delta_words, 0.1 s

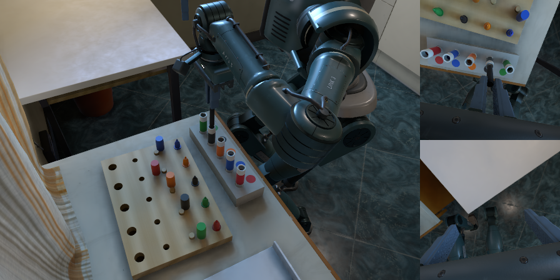R -74 505 1033, 0 100 0, -7 0 100, 110. L 11 537 621, 0 100 0, -43 0 90, 11. Base. Camera 727, 1 74 68, 100 -1 0

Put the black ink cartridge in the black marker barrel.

L down 15 close 2 B500500500
